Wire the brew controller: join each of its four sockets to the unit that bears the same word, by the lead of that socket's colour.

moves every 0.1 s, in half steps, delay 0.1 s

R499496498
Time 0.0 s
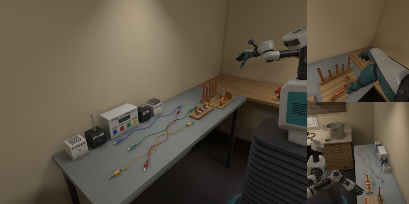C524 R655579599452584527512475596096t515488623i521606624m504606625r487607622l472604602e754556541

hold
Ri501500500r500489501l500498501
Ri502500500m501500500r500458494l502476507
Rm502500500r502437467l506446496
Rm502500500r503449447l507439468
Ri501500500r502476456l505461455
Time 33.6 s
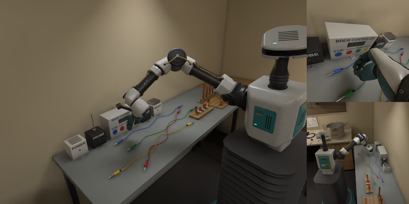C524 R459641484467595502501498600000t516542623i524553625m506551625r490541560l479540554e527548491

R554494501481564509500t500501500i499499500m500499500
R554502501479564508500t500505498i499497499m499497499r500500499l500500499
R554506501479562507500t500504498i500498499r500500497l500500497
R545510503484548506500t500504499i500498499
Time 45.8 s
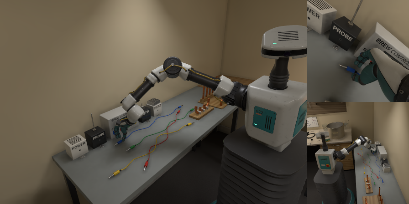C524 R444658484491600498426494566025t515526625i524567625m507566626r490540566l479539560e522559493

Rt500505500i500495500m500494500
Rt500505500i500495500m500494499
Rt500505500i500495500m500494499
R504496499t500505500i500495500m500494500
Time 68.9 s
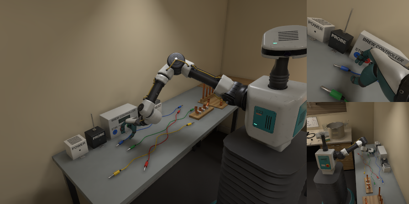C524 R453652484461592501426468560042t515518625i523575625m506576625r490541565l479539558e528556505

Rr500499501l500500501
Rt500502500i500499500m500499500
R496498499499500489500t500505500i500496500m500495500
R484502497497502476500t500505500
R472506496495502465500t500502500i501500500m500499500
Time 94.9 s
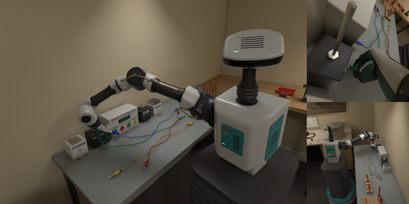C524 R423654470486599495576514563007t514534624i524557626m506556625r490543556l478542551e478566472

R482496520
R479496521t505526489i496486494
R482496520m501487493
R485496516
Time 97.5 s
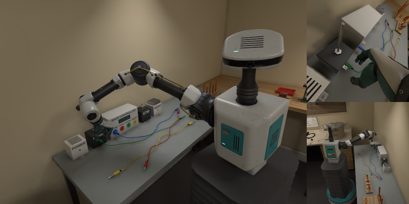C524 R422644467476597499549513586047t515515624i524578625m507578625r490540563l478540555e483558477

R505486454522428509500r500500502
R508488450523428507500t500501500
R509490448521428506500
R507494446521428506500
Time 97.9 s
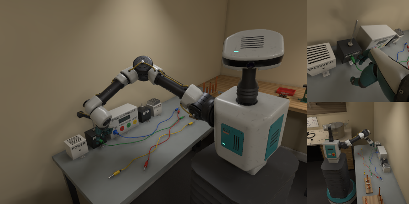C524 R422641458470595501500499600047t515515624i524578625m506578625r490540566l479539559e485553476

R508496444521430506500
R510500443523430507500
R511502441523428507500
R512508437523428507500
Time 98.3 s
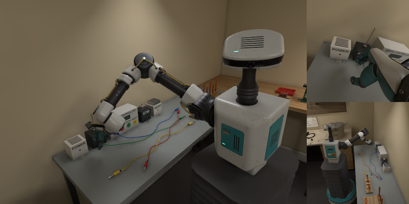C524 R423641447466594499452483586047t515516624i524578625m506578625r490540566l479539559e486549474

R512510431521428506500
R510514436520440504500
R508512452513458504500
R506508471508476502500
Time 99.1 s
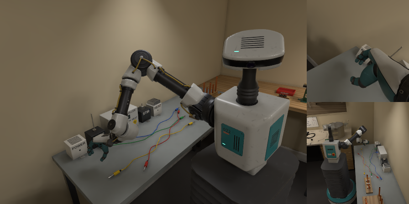C524 R425645430464593496414468540047t515516624i524578625m506578625r490540566l479539559e484545464

hold
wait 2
R501494498
hold
hold
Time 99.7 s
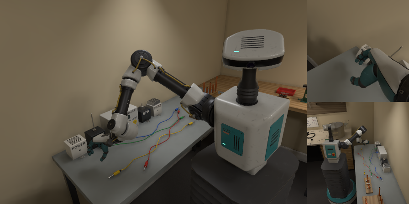C524 R425645430464593496414468540047t515516624i524578625m506578625r490540566l479539559e484545464

hold
B497501501
B490502503
B478505506
B466508510
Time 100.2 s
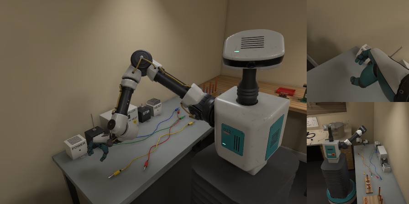C524 R426645429464593496414468540047t515516624i524578625m506578625r490540566l479539559e485544464

B455510513
B448511515
B441513517
B437514519
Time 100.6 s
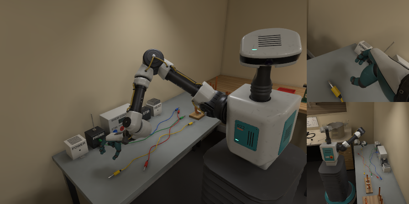C524 R442644431464593495413468537047t515516624i524578625m506578625r490540566l479539559e500545469

B435514519
B435514519
B437513518
B443512517
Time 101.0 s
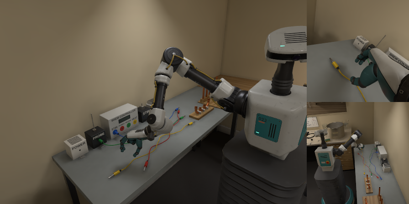C524 R466645435464593493411468532047t515516624i524578625m506578625r490540566l479539559e522544475

B450511515
B459510512
R499500496 B468507509
B479505506
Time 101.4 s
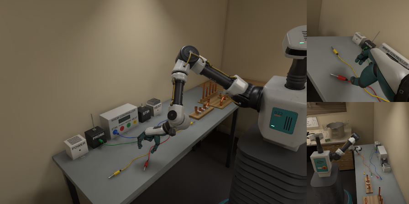C524 R486644440464593491409468528047t515516624i524578625m506578625r490540566l479539559e539544481

B491502503
hold
hold
hold
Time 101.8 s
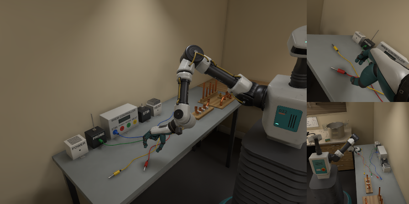C524 R490645441464593490409468527047t515516624i524578625m506578625r490540566l479539559e543544483

hold
hold
R490516493503502484500t500505500i500495500m500495500
R471542483506504466500
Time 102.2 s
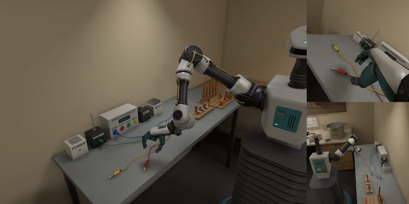C524 R490645440465593491409468527047t515516624i524578625m506578625r490540566l479539559e543544483

R463562477506506458500i500495500m500495500
R469566478503504459500t500504500i500495500m500495500
R481554486502502471500i500495500m500495500
R493534494500500485500t500503500i500495500m500495500
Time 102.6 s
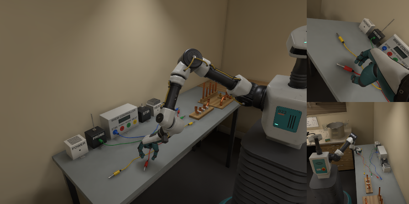C524 R485657437490599495405492529036t515521624i524572625m506572625r490540566l479539559e540547471

R502514499t500504500i500495500m500495500
Ri500495500m500495500
Rt500504500i500495500m500495500
R502498501t500504500i500495500m500495500
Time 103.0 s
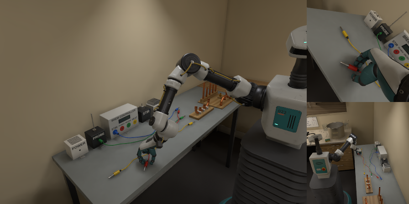C524 R484662436496600495404498529025t515525624i524565625m506565625r490540566l479539559e538550469

Rt500504500i500495500m500495500
Rt500504500i500495500m500495500
Rt500505500i500495500m500495500
Rt500505500i500495500m500495500
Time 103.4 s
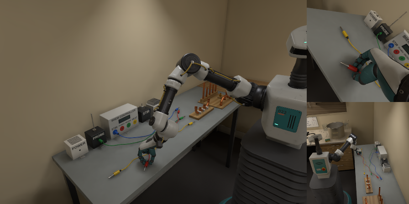C524 R484662436496600495404498529015t515529624i524559625m506559625r490540566l479539559e538550469

Rt500505500i499494500m500495500
Rt499500500i499500500m500495500
Rt500505499i499497499m500499500
Rt501511497i499494498m500497498r500500498l500500499
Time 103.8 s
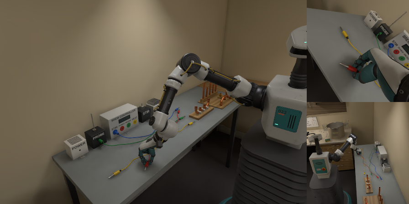C524 R484662436496600495404498529010t515530625i524556626m506554626r490540566l479539559e538550469

Rt501518495i498491497m499496497r500500497l500500497
Rt502518494m499494496l501500497
Rt501518494i498490496m499492496r500500497
R503484505499506502500r500500497l501501498
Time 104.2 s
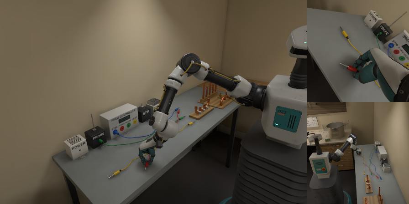C524 R484662436496600495404498529008t515532625i524556626m506554625r490540563l479539557e538550469

R501458511500512506500l500500498
R499436518498528514500r500500497l500500498
R497432530494548519500l500500498
R497440539492564521500r500501497l500501498
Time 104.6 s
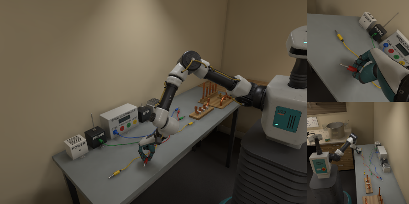C524 R483655438491600495408494538008t514532624i524555626m506554625r490540560l479539555e540547472

R498454543489570518500
R497466545487572515500
R497474545487572511500r499501498l500501498
R500478544485570508500
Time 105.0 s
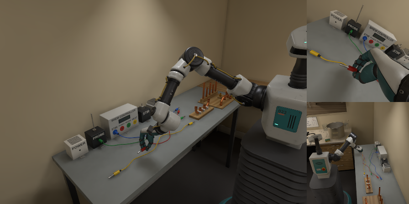C524 R482646447476597495437488576008t514532624i524555626m506554625r491541558l479540553e541544473

R502482544483570508500
R504486545483570508500
R504488545481570507500r500502499l500501500
R506492545481570507500
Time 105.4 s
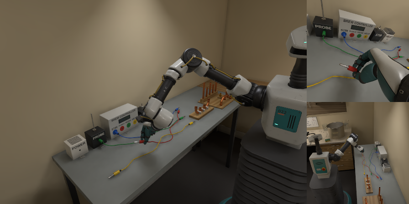C524 R481643456469595498482496598008t514532624i524555626m506554625r490542556l478541551e541546476

R506496543479568507500
R509500542479568507500
R512506543479568508500
R514510539481560507500
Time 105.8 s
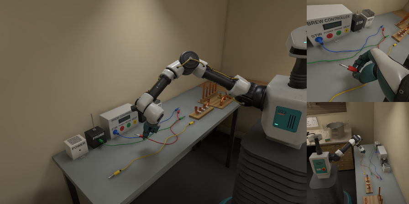C524 R481642465464593501530511595008t514532624i524555626m506554625r490543555l478542551e540551483

R513510529486544504500
R508506515493524502500
hold
R504496499500502500500
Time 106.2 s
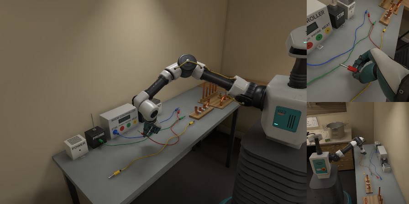C524 R483645471461592504558521578008t514532624i524555626m506554625r490543555l478542551e539556490

hold
hold
B501500500
B504499500
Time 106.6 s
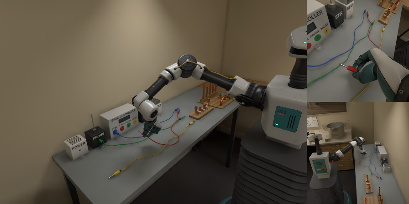C524 R483645471461592504559521578008t514532624i524555626m506554625r490543555l478542551e539556490

B510497500
B517494500
B524492499
B531490499
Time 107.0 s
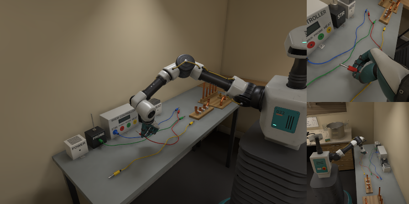C524 R479644469461592504559522578008t514532624i524555626m506554625r490543555l478542551e536556488

B536488499
B541487500
B545486499
B547485499
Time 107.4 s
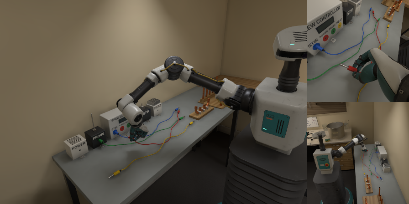C524 R464645462461592504559521578008t514532624i524555626m506554625r490543555l478542551e522556481

B549484499
B549484499
B549484499
B548484499
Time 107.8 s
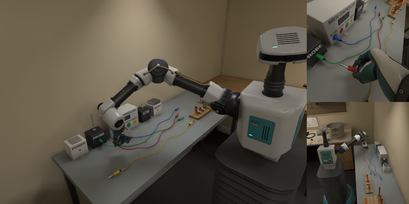C524 R444645452462592504560521577008t514532624i524555626m506554625r490543555l478542551e503556471

R504496501 B546485499
B542487499
B538488499
B532490500
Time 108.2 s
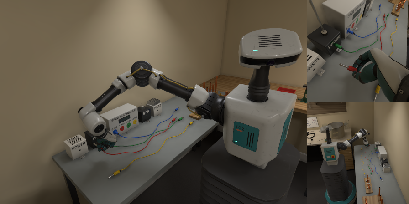C524 R426645443462592504560521577008t514532624i524555626m506554625r490543555l478542551e485556463

B526492500
B519494500
B512496499
hold
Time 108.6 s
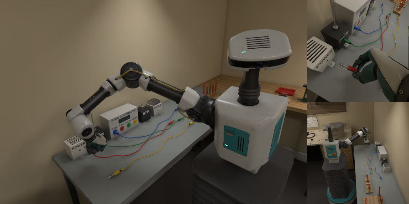C524 R417645438462592504560521577008t514532624i524555626m506554625r490543555l478542551e474556458

hold
hold
hold
hold
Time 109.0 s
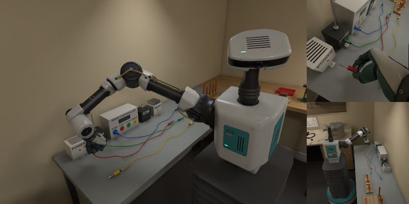C524 R417645439461592504560522577008t514532624i524555626m506554625r490543555l478542551e473556457

R493508502486504498500
R487520509468510497500
R478534519452516494500
R468538524446518493500
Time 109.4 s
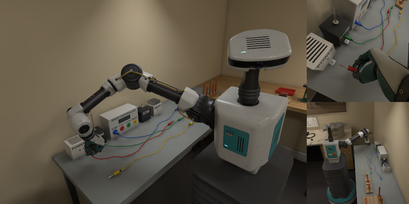C524 R415648439463593493564531571008t514532624i524555626m506554625r490543555l478542551e473559461

R467530526456514494500
R471518523472508496500
R478506519486504498500
R483498516
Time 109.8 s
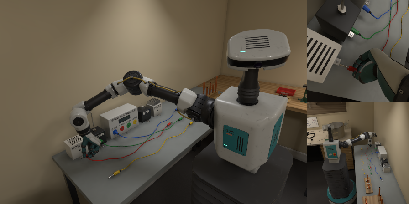C524 R408654443466589471571545554008t514532624i524555626m506554625r490543555l478542551e474569469

R487494515
R492496514
R492496512
R495496509
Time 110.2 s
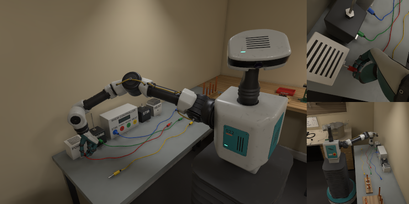C524 R405654446466589470571545554008t514532624i524555626m506554625r490543555l478542551e473570468

hold
hold
R504496501
hold
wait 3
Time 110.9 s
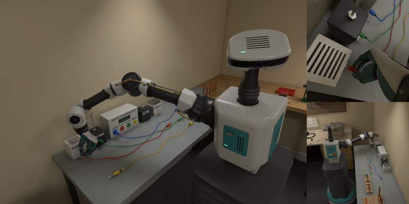C524 R404654447466589470571545554008t514532624i524556626m506554625r490543555l478542551e473570467

R506496502
hold
hold
hold
R498494508t503524491i497487495m499489494
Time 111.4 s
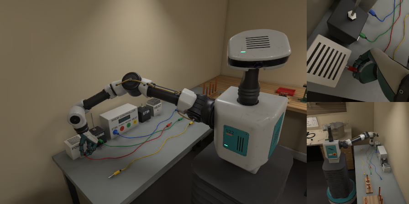C524 R404655447466589470571545554008t514532624i524555626m506554625r490543555l478542551e473570468

R489492516t504527490i496486495m499488494
R483492522
R481494524i496486494
R481496522t505527489i497484493m500487493
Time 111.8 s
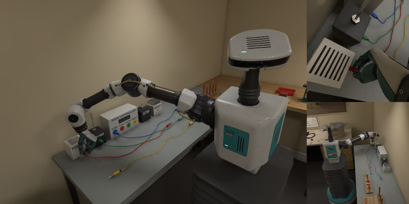C524 R402654450466589470571545554007t512533624i523556626m505555625r490543555l478542551e472571466

R479496521
R477496522
R482498520
R488496513
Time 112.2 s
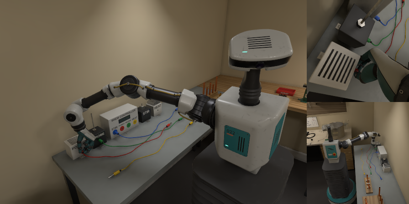C524 R399654452467589470572545554006t509534624i523555626m504555625r490543555l478542551e471573464

R490496512
R498496506
R507496498
R510496493
